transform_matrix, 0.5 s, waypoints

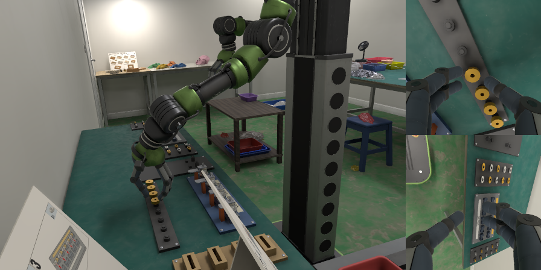R 225 -198 248, 47 7 -88, 87 12 48, 26, tips 0 -22 145, 12 21 147, -12 21 147. L 608 249 42, -2 1 -100, 85 -53 -2, 30, tips 0 24 145, 12 -23 147, -12 -23 146. Base. Camera 706 1006 450, -30 -90 -31, -94 33 -6
right matrix: -0.136 0.871 0.473 0.225 0.991 0.119 0.066 -0.198 0.001 0.477 -0.879 0.248; gripper: 0.026; thumb: 0.000 -0.022 0.145; index: 0.012 0.021 0.147; middle: -0.012 0.021 0.147
left matrix: 0.531 0.847 -0.018 0.608 0.847 -0.531 0.012 0.249 0.000 -0.021 -1.000 0.042; gripper: 0.030; thumb: 0.000 0.024 0.145; index: 0.012 -0.023 0.147; middle: -0.012 -0.023 0.146
base: 0.000 0.000 0.000

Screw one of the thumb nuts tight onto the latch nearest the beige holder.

right matrix: -0.136 0.871 0.473 0.224 0.991 0.119 0.065 -0.198 0.001 0.478 -0.879 0.249; thumb: 0.000 -0.021 0.145; index: 0.012 0.020 0.147
left matrix: 0.531 0.847 -0.017 0.608 0.847 -0.531 0.011 0.249 0.000 -0.021 -1.000 0.026
base: 0.000 0.000 -0.001
